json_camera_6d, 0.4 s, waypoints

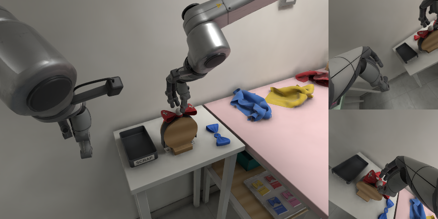R 44 -12 626, 7 83 56, -48 -47 75, 25, tips 15 30 134, 26 71 136, 7 71 135, -11 44 70. L -160 71 419, 8 83 56, 41 48 -77, 19, tips 16 -26 123, 17 -76 123, 7 -47 80, -11 -43 72. Base. Camera 520, -7 -83 -56
{"right": {"position": [0.044, -0.012, 0.626], "rotation": [-0.877, 0.315, -0.364, -0.477, -0.466, 0.746], "gripper": 0.025, "thumb": [0.015, 0.030, 0.134], "index": [0.026, 0.071, 0.136], "middle": [0.007, 0.071, 0.135], "ring": [-0.011, 0.044, 0.070]}, "left": {"position": [-0.160, 0.071, 0.419], "rotation": [0.910, -0.286, 0.301, 0.408, 0.483, -0.775], "gripper": 0.019, "thumb": [0.016, -0.026, 0.123], "index": [0.017, -0.076, 0.123], "middle": [0.007, -0.047, 0.080], "ring": [-0.011, -0.043, 0.072]}, "base": [0.000, 0.000, 0.000]}

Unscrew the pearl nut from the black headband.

{"right": {"position": [0.043, -0.012, 0.626], "rotation": [-0.914, -0.169, 0.370, 0.400, -0.539, 0.742], "gripper": 0.024, "thumb": [0.015, 0.030, 0.134], "index": [0.026, 0.071, 0.136], "middle": [0.007, 0.071, 0.135], "ring": [-0.011, 0.044, 0.071]}, "left": {"position": [-0.161, 0.072, 0.419], "rotation": [0.910, -0.287, 0.300, 0.408, 0.483, -0.775], "gripper": 0.019, "thumb": [0.016, -0.026, 0.123], "index": [0.017, -0.076, 0.123], "middle": [0.007, -0.047, 0.081], "ring": [-0.011, -0.043, 0.072]}, "base": [0.000, 0.000, 0.000]}
